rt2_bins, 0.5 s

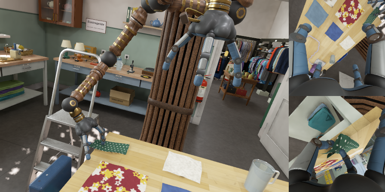R 478 -296 860, -14 62 -77, -23 73 64, 30, tips 0 -24 179, 146 0 158, 0 26 179, -146 0 157. L 682 146 1428, 0 0 -100, 0 -100 0, 195, tips 0 110 179, 110 0 179, 0 -110 179, -110 0 179. Camera 1272 141 1524, -91 -25 -34, -32 93 17

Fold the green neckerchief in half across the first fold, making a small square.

0 129 124 132 122 131 128 241 128 135 128 128 128 128 128 122 128 128 128 128 128 128 128 128 128 128 0 128 128 128 128 128 128 128 128 128 128 128 128
